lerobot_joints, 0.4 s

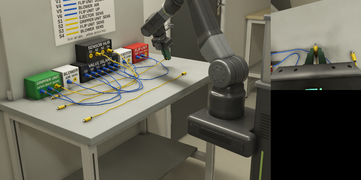R joints 7 42 83 -29 55 100, 585 -212 60, 0 -41 -91, -100 0 0, 13. Torso joints 406. Base. Camera -733 1213 589, 70 -63 -35, -68 -73 -4
{"j1.pos": 7.0, "j2.pos": 42.1, "j3.pos": 83.3, "j4.pos": -29.4, "j5.pos": 55.2, "j6.pos": 100.3, "grip.pos": 11, "t1.pos": 405.9, "forward.pos": 0.0, "left.pos": 0.0, "turn_left.pos": 0.0}

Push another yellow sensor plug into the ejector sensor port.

{"j1.pos": 15.6, "j2.pos": 40.3, "j3.pos": 86.8, "j4.pos": -30.5, "j5.pos": 44.7, "j6.pos": 80.9, "grip.pos": 0, "t1.pos": 405.9, "forward.pos": 0.2, "left.pos": 0.0, "turn_left.pos": 0.0}
